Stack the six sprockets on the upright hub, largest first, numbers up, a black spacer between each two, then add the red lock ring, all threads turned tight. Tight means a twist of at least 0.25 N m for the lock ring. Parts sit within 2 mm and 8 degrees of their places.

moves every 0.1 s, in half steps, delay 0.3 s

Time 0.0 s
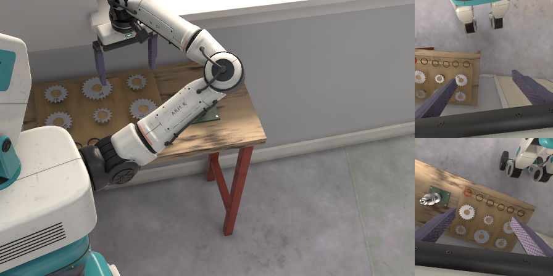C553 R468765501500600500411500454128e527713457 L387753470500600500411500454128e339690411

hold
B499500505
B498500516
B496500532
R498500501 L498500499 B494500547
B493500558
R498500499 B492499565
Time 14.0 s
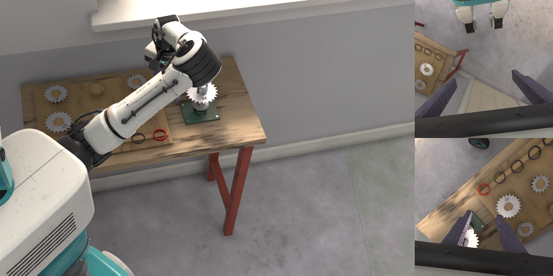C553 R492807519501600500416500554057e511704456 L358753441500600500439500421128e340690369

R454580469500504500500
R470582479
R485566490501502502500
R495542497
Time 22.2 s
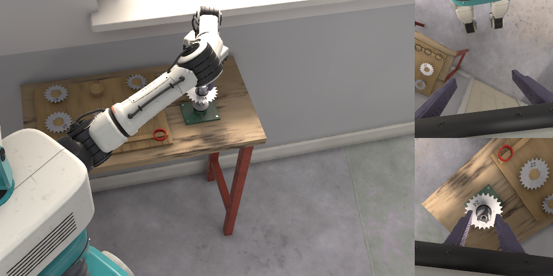C553 R521811540500600500416500555051e514719469 L358753441500600500439500421128e340690369

R405498486499520502500
R401504485501524502500
R401514485501524502500
R405526484500524500500
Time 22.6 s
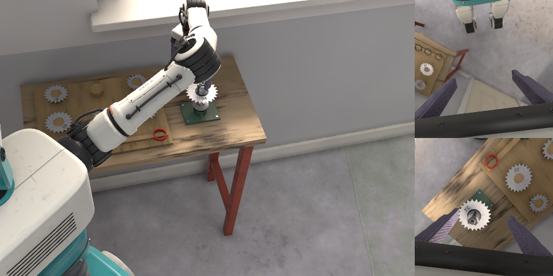C553 R507805538500600500422500563113e511712467 L358753441500600500439500421128e340690369

R414546488500524500500
R427564489499522502500
R448578493499518502500
R468582496501516502500
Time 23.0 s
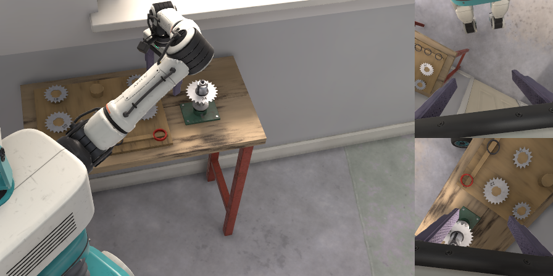C553 R486810534501600500435501576113e506709472 L358753441500600500439500421128e340690369

R482564496501510502500
R494540500502506501500
R500518500
R502506499500500500500
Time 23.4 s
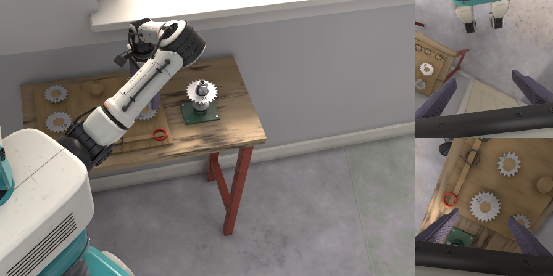C553 R476825533500600499445501584113e503713479 L358753441500600500439500421128e340690369

R500500500
hold
hold
R499510502
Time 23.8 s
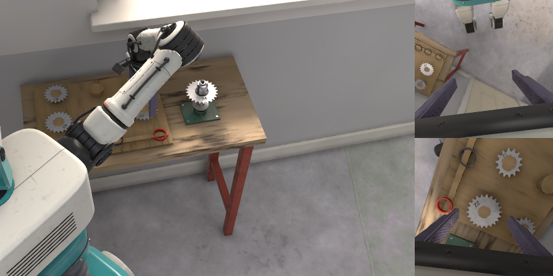C553 R475830533500600500448500585113e503716481 L358753441500600500439500421128e340690369

R499524502
R500538500
R500544500
R500534500
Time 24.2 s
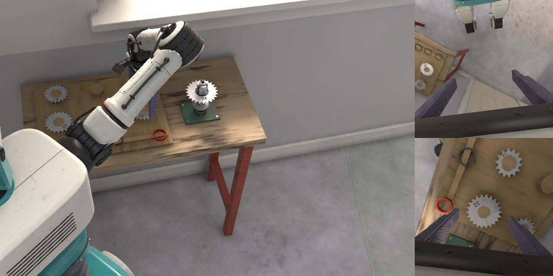C553 R475831533500600500448500585113e503716482 L358753441500600500439500421128e340690369

R500518500
R500506500
hold
hold
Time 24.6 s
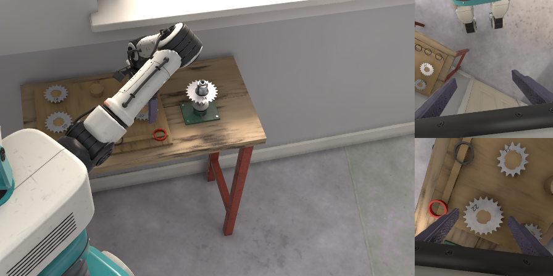C553 R475839533500600500448500585113e502721485 L358753441500600500439500421128e340690369

R502500499500500500466
hold
hold
hold
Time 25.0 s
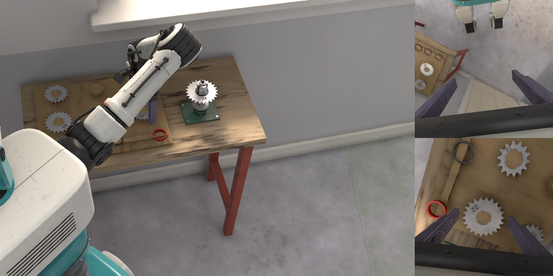C553 R475840533500600500448500585113e502721485 L358753441500600500439500421128e340690369

hold
hold
hold
hold
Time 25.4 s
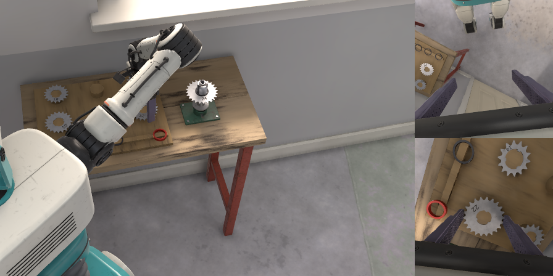C553 R475840533500600500448500585091e502721485 L358753441500600500439500421128e340690369

R500482500
R501462502
R507432502500494500500
R515410500500488500500
R530400502500484500500
R547406506498480501500
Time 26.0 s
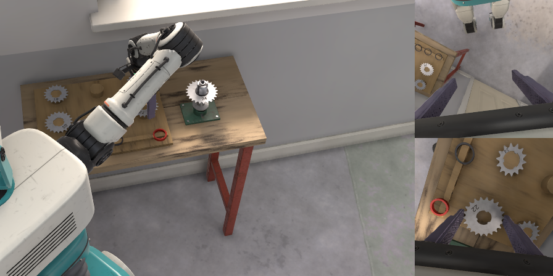C553 R475834533500600500447500585091e502719484 L358753441500600500439500421128e340690369

R567422511498476501500
R582438513500474500500
R595460514500474500500
R604478515499476498500
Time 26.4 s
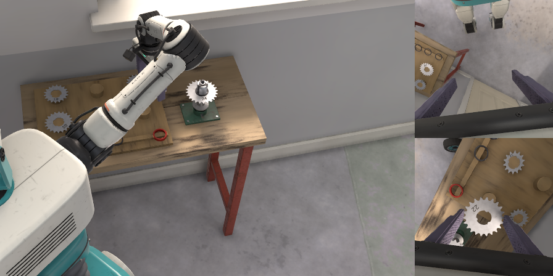C553 R484813534499600500436500577091e506710473 L358753441500600500439500421128e340690369

R606492517499478498500
R602502516499480498500
R582512513499488498500
R558522509501494498500
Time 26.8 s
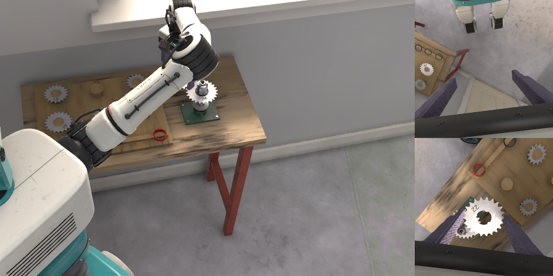C553 R505805537499600500422499563091e511711467 L358753441500600500439500421128e340690369

R530528504
R511528501
R502518499
hold
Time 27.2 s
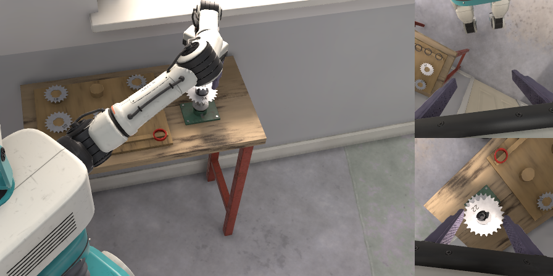C553 R521810540499600500417499556091e514719469 L358753441500600500439500421128e340690369

hold
hold
R498502501
R498506501
R500506500
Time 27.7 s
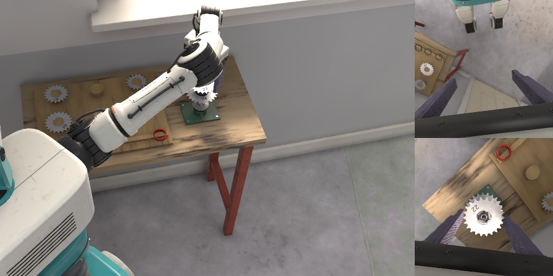C553 R522812540500600500417500556091e514719469 L358753441500600500439500421128e340690369

R501504502
R500502500
R499502498
R499504498
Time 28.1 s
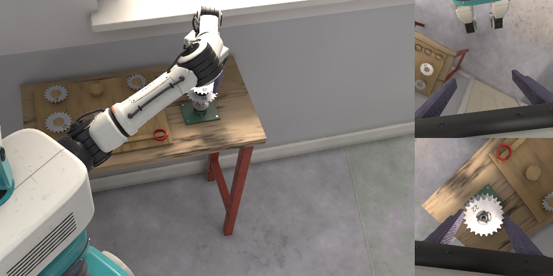C553 R522813540500600500417500556091e514720470 L358753441500600500439500421128e340690369

R500506500
hold
hold
hold
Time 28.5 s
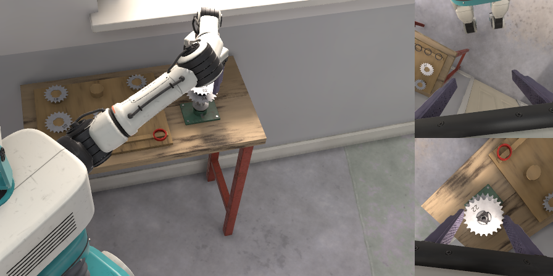C553 R522814540500600500417500556091e514720470 L358753441500600500439500421128e340690369

R500508500
R500518500
R500528500
R500530500
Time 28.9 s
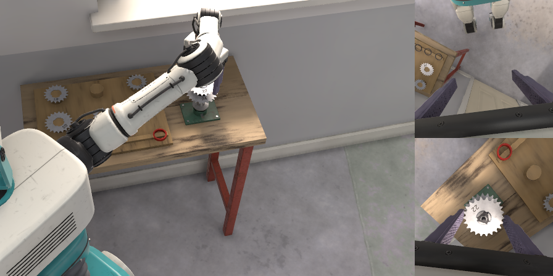C553 R522814540500600500417500556091e514720470 L358753441500600500439500421128e340690369

R500522500
R500514500500500500511
hold
hold
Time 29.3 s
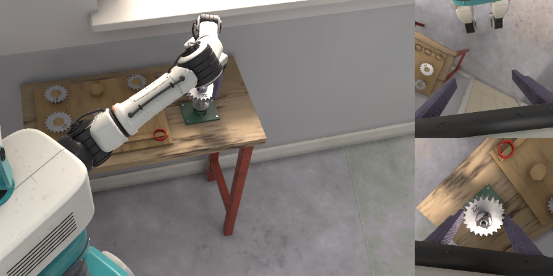C553 R521820540500600500417500556091e514722471 L358753441500600500439500421128e340690369

hold
hold
hold
hold
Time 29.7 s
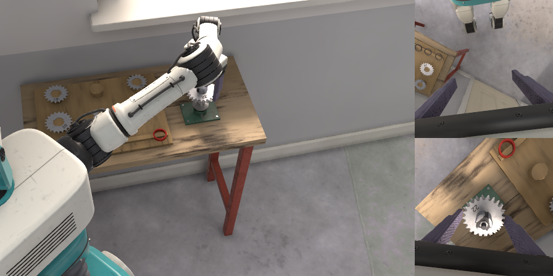C553 R521822540500600500417500556102e514723472 L358753441500600500439500421128e340690369

hold
R500484500
R500466500
R500444500
R498434499500500500460
R487444491500500500460
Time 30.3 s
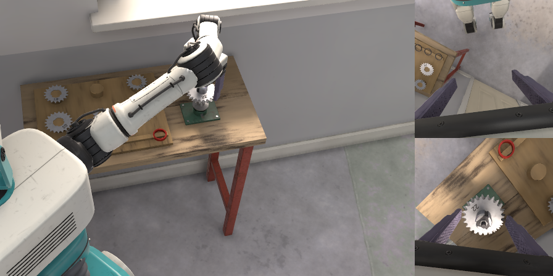C553 R522818540500600500417500556102e514721471 L358753441500600500439500421128e340690369

R471462483498500501460
R444482470
R422494457500500500461
R412498449
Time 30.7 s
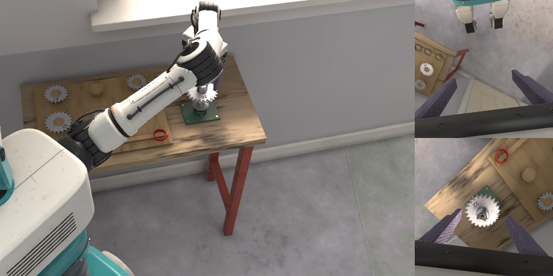C553 R518806538500600500417500556096e514715466 L358753441500600500439500421128e340690369

R409500448
R407506448499502502500
R405508449e481470491
R407512448
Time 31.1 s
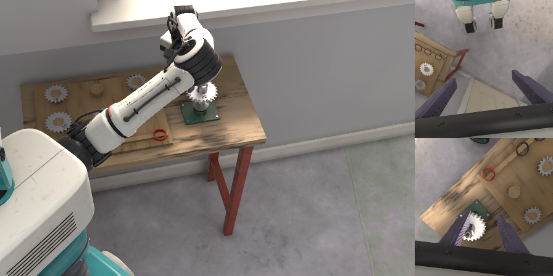C553 R502805529501600501417500556062e513709461 L358753441500600500439500421128e340690369

R410518450
R410526452
R413534453
R417546454
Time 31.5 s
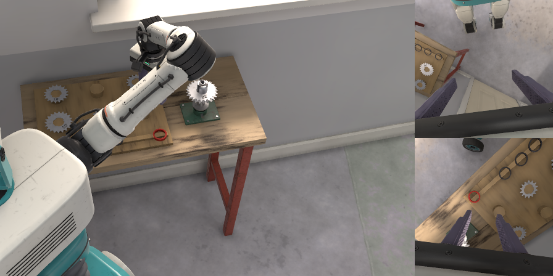C553 R482807518500600501418500557057e508702458 L358753441500600500439500421128e340690369

R426560458
R444574468
R461580479e465526570
R478566489501502502500
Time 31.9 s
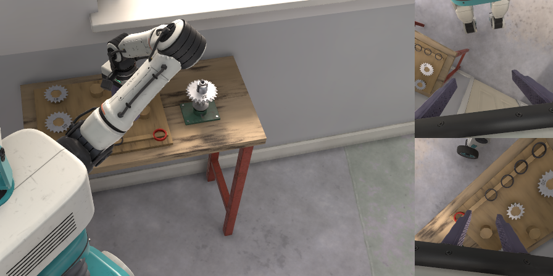C553 R463816507500600500418500557057e503700464 L358753441500600500439500421128e340690369

R490542494
R498520499
R501506502500500500500
hold
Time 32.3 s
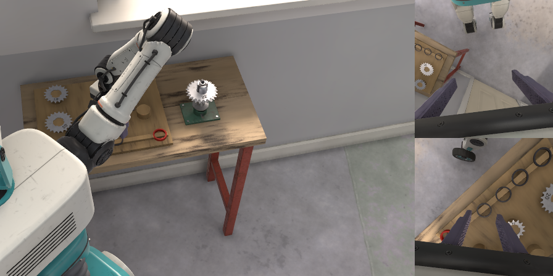C553 R456832503500600500418500558057e496704478 L358753441500600500439500421128e340690369

hold
R502510499
R502524499
R500538500
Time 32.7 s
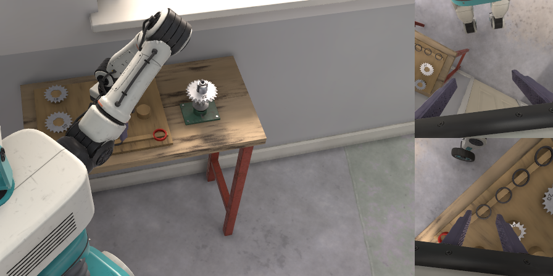C553 R456833503500600500418500558057e496706480 L358753441500600500439500421128e340690369

R500544500
R500534500
R501518502
R501506502
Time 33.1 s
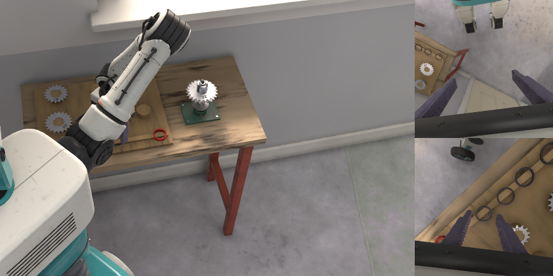C553 R456839503500600500418500558057e495709484 L358753441500600500439500421128e340690369

hold
R499500498
R499500498500500500472
hold
hold
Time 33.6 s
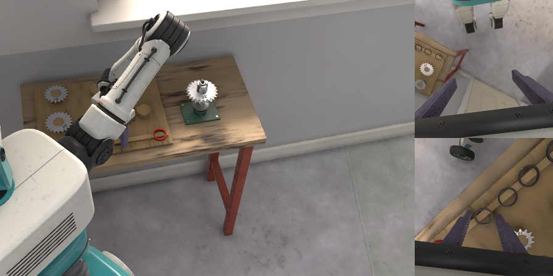C553 R456843503500600500418500558057e495713487 L358753441500600500439500421128e340690369

hold
hold
hold
hold
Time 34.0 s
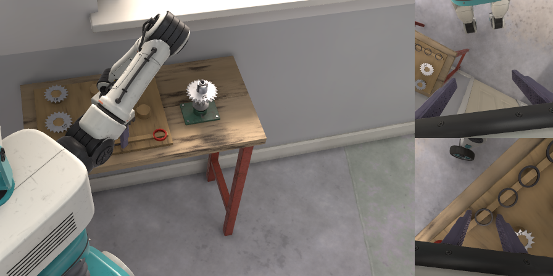C553 R456843503500600500418500558055e495713487 L358753441500600500439500421128e340690369

hold
R499484504
R499466504
R505440503
R512420507
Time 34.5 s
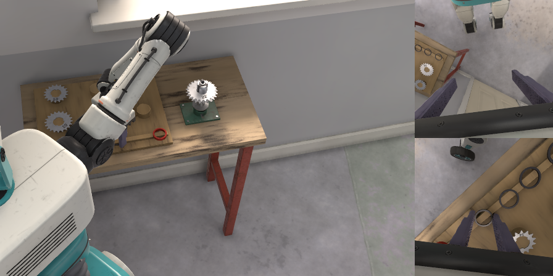C553 R456843503500600500418500558041e495713487 L358753441500600500439500421128e340690369

R526412514
R539414521498498501500
R553424529
R566436538499498498500
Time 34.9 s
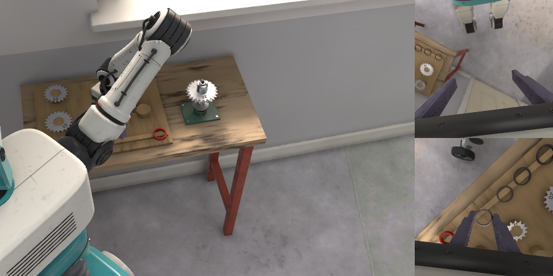C553 R457831504500600501418500558041e496704478 L358753441500600500439500421128e340690369

R576450544499496498500
R583460546
R585470547
R585478547499498498500
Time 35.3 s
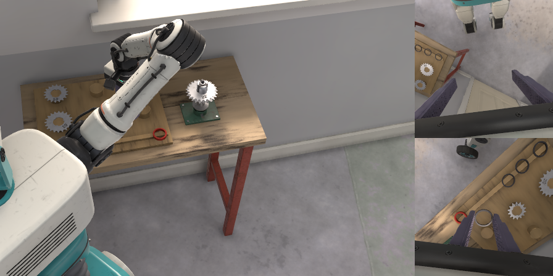C553 R468814510499600500418499557041e503699463 L358753441500600500439500421128e340691369

R588486549
R588490551502498499500
R588494551502498499500
R588498549501498498500
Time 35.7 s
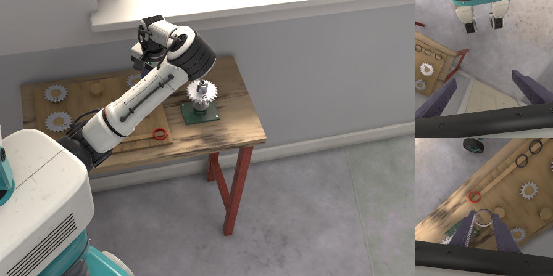C553 R487806521499600499417500555041e509703459 L358753441500600500439500421128e340691369

R588500549
R583504548
R564514537
R542524524
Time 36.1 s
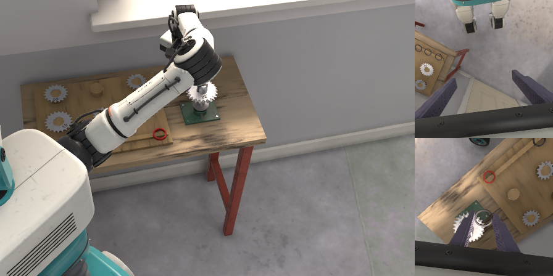C553 R507805532499600500416499554041e513710462 L358753441500600500439500421128e340690369

R520528513
R507526504
R500516500
hold
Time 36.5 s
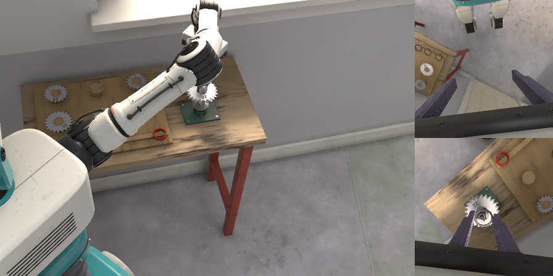C553 R521808539499600500416499554041e514717468 L358753441500600500439500421128e340690369

hold
hold
R499500498
R499500496
